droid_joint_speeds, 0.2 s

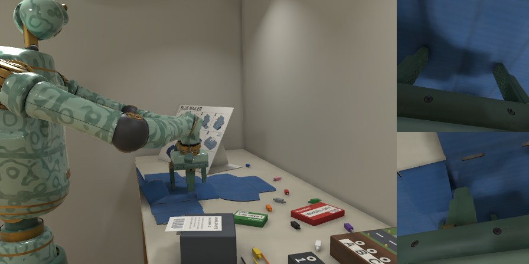R joints 74 18 -78 76 100 -97 -6, 538 -56 833, 1 15 -99, -100 -3 -1, 0. L joints 72 14 -76 70 98 -94 -9, 546 35 816, 0 -20 -98, 100 2 0, 100. Torso joints 301. Base. Camera 363 -1134 1165, 19 97 -14, 98 -19 -3

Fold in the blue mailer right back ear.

[-0.03, -0.02, 0.07, 0.08, 0.05, 0.09, 0.03, 1.00, 0.00, 0.00, 0.00, -0.01, 0.00, 0.00, -0.01, 0.09, 0.000, 0.000, 0.000, 0.00]
